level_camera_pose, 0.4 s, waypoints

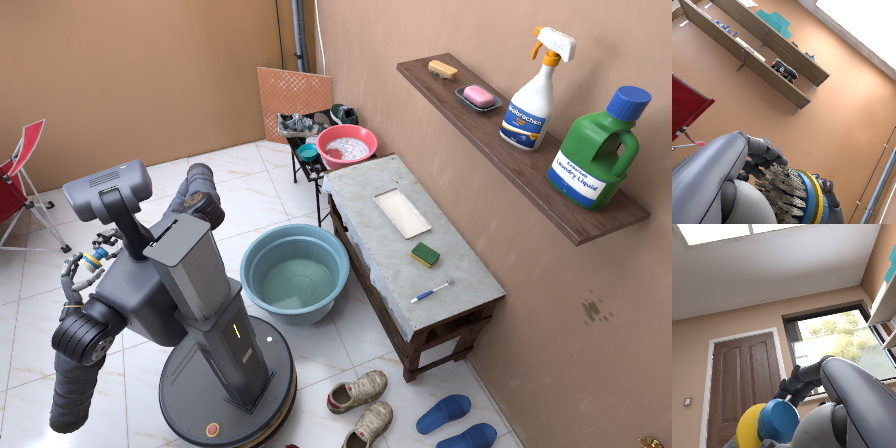R -834 1126 850, -48 -2 -88, -46 -84 27, 36, tips 17 22 124, 24 73 125, 6 73 125, -10 43 56, -22 41 50. L -865 1130 800, 50 -12 86, 78 50 -38, 74, tips 15 -2 124, 21 -91 126, 4 -91 126, -12 -92 122, -28 -93 108. Base. Camera 1847, 0 76 65, 100 1 0
R291781462452498412454416527036t500500500i500500500m500500500r500500500l500500500 L284783450550488586578550462074t500500500i500500500m500500500r500500500l500500500 B500500500

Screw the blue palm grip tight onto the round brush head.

R291781462452499412454415527022t500521494i498490498m500490497 L284782450550488586578550462075r500499500
